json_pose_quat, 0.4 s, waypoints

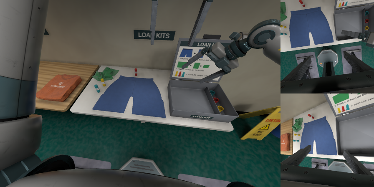R 595 -237 385, 28 43 -86, -19 -85 -49, 128. L 519 -62 575, 0 0 -100, 0 -100 0, 128. Base. Head 7 49. Camera 133 7 710, 65 8 -75, 12 -99 0
{"right": {"position": [0.595, -0.237, 0.385], "rotation": [0.242, -0.955, 0.128, -0.115], "gripper": 0.128}, "left": {"position": [0.519, -0.062, 0.575], "rotation": [0.001, -1.000, -0.001, 0.001], "gripper": 0.128}, "base": [0.000, 0.000, 0.000], "head": [0.121, 0.851]}

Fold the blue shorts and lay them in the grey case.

{"right": {"position": [0.601, -0.214, 0.305], "rotation": [0.095, -0.985, 0.121, -0.075]}, "left": {"rotation": [0.000, -1.000, -0.001, 0.001]}, "head": [0.121, 0.850]}
